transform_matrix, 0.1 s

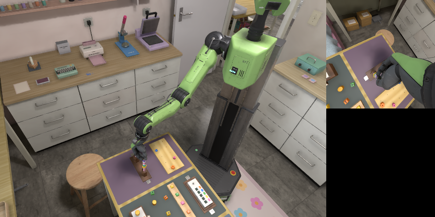R 622 -196 949, 1 56 -83, 8 -83 -56, 8, tips 14 36 124, 24 59 125, 6 59 124, -10 43 57. Base. Camera 1085 235 1925, -58 -41 -70, -62 79 5
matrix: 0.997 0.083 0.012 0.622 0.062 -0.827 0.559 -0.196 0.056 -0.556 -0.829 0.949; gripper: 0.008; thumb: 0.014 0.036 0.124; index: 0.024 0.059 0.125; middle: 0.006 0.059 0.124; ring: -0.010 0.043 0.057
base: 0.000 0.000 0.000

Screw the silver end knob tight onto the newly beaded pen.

matrix: 0.931 -0.305 0.203 0.621 -0.366 -0.765 0.530 -0.195 -0.006 -0.567 -0.824 0.948; gripper: 0.000; thumb: 0.017 0.042 0.122; index: 0.023 0.056 0.124; middle: 0.006 0.056 0.123; ring: -0.010 0.043 0.056
